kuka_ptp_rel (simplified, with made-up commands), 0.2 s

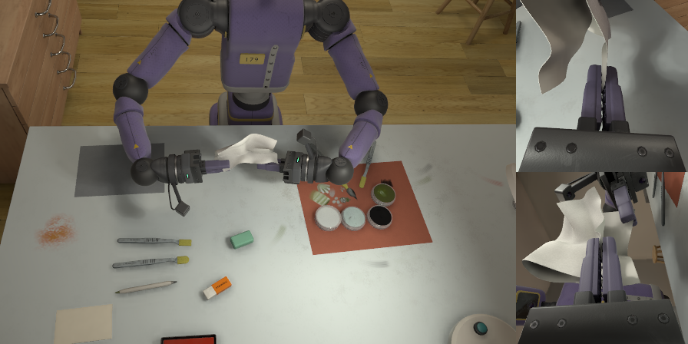R joints 55 48 -51 74 -20 74 -8, 416 -108 115, 0 99 11, 0 11 -99, 2. L joints 65 31 -62 76 -41 68 -101, 396 -17 92, -25 -95 -17, -92 29 -27, 2. Torso joints 243. Camera 983 -156 958, -54 12 -83, 8 99 9

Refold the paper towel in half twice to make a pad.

R: PTP_REL {A1 0.06, A2 0.36, A3 -0.01, A4 0.47, A5 -0.28, A6 -0.91, A7 0.29}
R: GRIP(0.0)
L: PTP_REL {A1 -0.35, A2 1.14, A3 -0.62, A4 1.99, A5 0.80, A6 -0.87, A7 4.05}
L: GRIP(0.5)
